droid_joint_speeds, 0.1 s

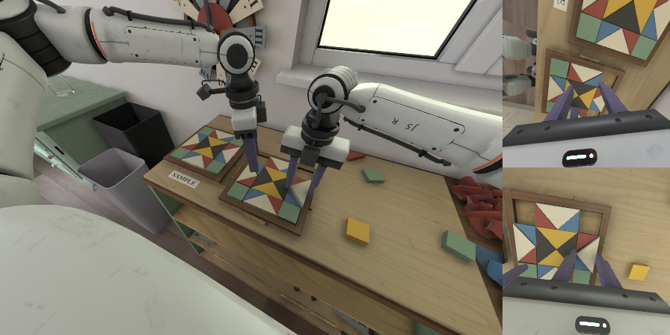R joints 92 3 -86 79 -89 94 75, 453 44 57, 0 0 -100, 1 -100 0, 48. L joints 119 46 -114 106 110 -75 -10, 458 187 99, 6 -12 -99, 91 42 1, 63. Torso joints 297. Base. Head 27 46. Camera 142 36 427, 62 31 -72, 45 -89 0

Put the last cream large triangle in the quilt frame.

[-0.04, 0.00, -0.03, 0.02, -0.03, -0.04, 0.01, 0.67, 0.00, 0.00, 0.00, 0.00, 0.00, 0.00, 0.00, 0.51, 0.000, 0.000, 0.000, 0.00, 0.00, 0.00]
